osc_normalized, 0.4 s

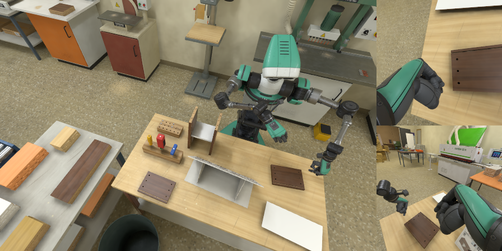R 584 105 346, -10 61 -78, 83 49 28, 0, tips 21 44 80, 17 48 124, 6 44 74, -10 40 66, -22 39 60. L 552 379 75, -21 -34 -92, -76 -53 37, 0, tips 21 -44 81, 18 -47 124, 6 -44 74, -10 -40 66, -22 -39 60. Base. Camera 1310 -228 1209, -58 -18 -80, -33 94 3

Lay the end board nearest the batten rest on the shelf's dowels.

[0.013, 0.101, -0.596, -0.046, -0.025, 0.031, 1.00, 0.000, 0.000, 0.000, 0.000, 0.000, 0.000, 0.000, 0.000, 0.000, 0.000, 0.000, 0.000, 0.000, 0.000, 0.000, 0.000, 0.000, 0.000, 0.000, 0.000, 0.000, 1.00, 0.000, 0.000, 0.000, 0.000, 0.000, 0.000, 0.000, 0.000, 0.000, 0.000, 0.000, 0.000, 0.000, 0.000, 0.000, 0.000, 0.000, 0.000]
